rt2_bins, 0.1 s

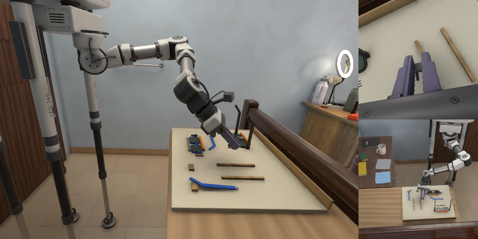R 808 -218 87, 73 -8 -68, -11 -99 0, 12. Base. Camera 677 -740 348, -9 93 -35, 99 12 6

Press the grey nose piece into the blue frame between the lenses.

0 116 140 127 127 128 134 255 128 128 128
